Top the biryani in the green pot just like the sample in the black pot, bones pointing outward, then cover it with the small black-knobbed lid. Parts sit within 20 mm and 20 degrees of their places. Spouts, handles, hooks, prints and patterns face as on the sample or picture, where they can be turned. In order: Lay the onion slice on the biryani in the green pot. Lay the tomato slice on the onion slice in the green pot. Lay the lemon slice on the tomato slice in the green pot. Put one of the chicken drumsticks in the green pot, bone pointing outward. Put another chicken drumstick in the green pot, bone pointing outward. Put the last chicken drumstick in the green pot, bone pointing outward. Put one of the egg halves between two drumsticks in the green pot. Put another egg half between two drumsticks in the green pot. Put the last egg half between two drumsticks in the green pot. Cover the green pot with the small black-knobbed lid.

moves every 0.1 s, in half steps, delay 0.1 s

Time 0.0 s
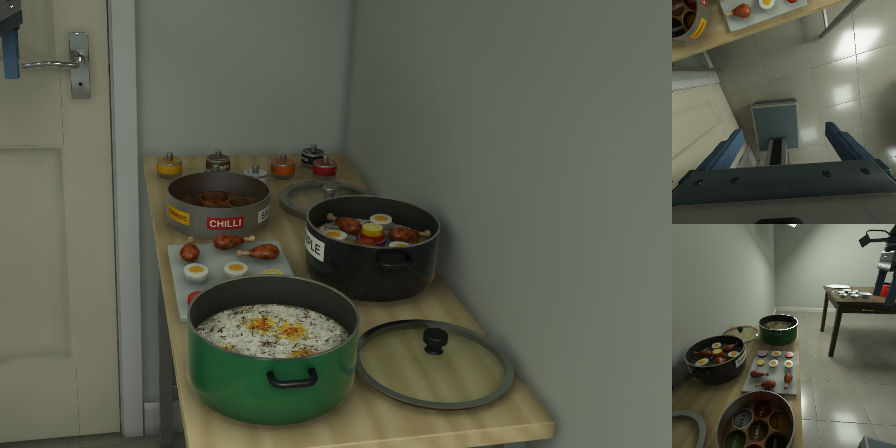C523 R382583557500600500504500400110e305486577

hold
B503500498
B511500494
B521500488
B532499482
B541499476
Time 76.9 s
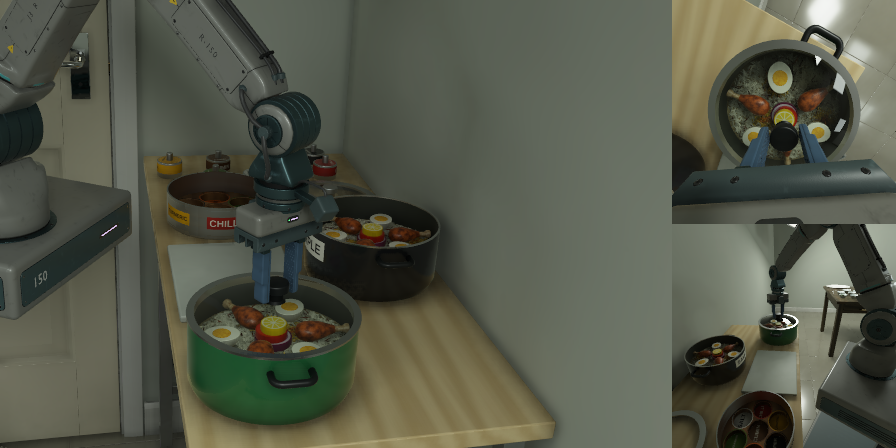C523 R487632502500600500428500430055e425522538

hold
R500488500
R500468500
R498446501
R494428502
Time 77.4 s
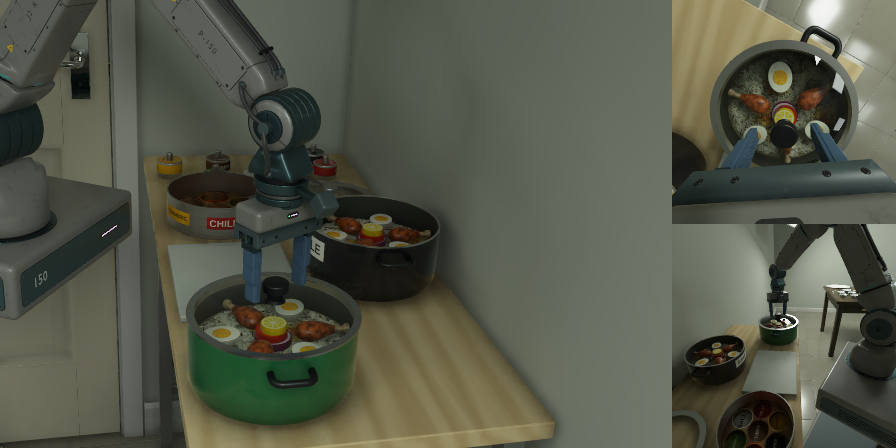C523 R487629502500600500428500430070e424521538

R489418505
R483416510
R479428513
R478446511
R484468509
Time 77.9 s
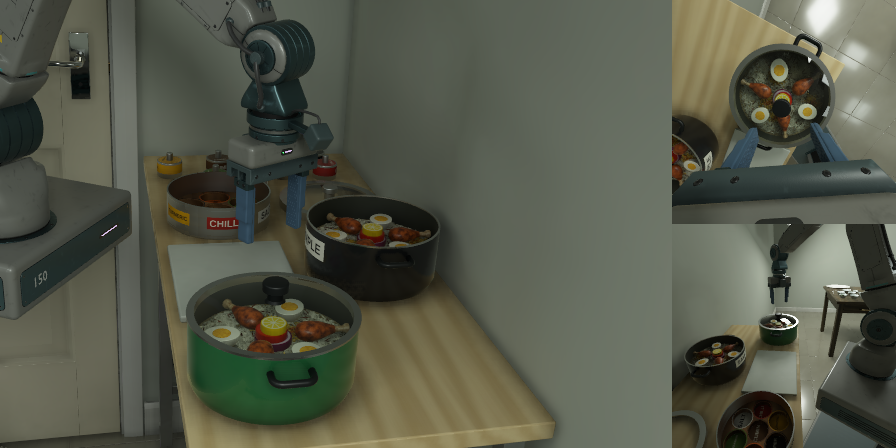C523 R484609504500600500428500430070e414514544

hold
R500498500
hold
hold
hold
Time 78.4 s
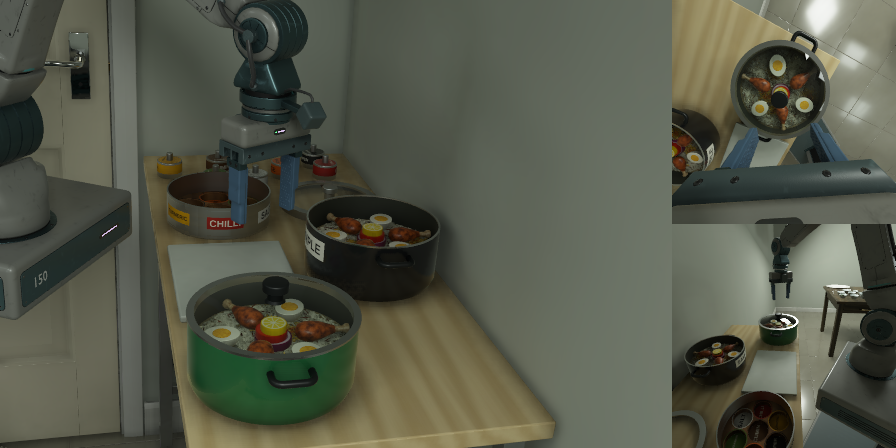C523 R482604505500600500428500430070e411513545

hold
hold
hold
hold
hold
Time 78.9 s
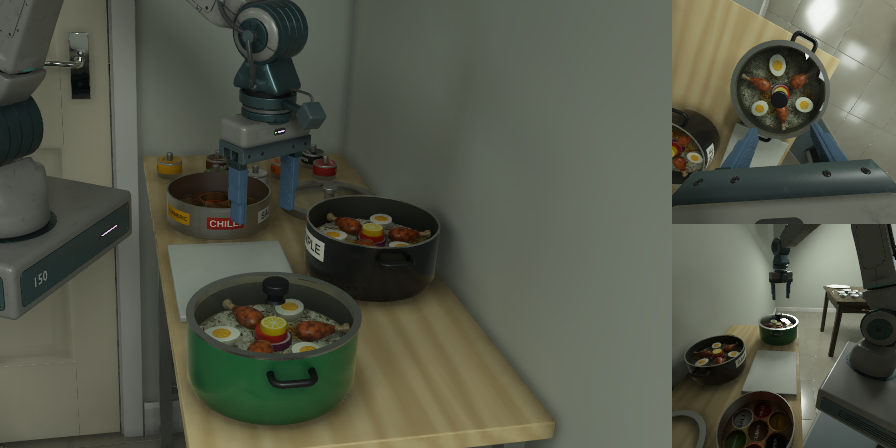C523 R482604505500600500428500430070e411513545

hold
hold
hold
hold
hold
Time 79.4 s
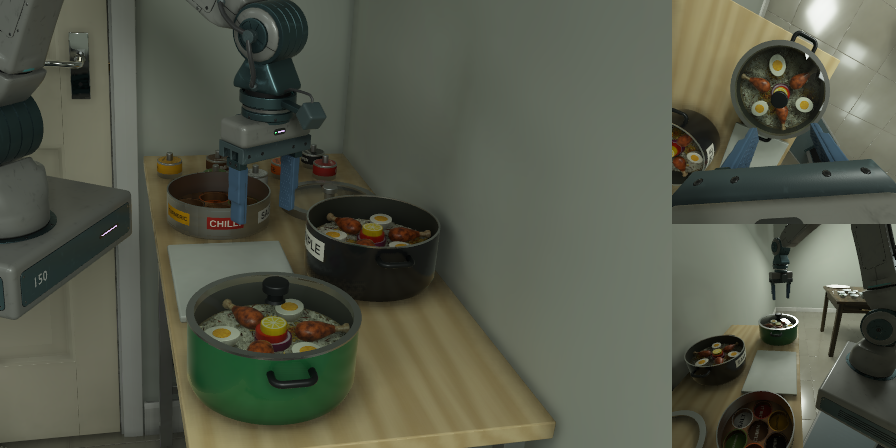C523 R482604505500600500428500430070e411513545

done
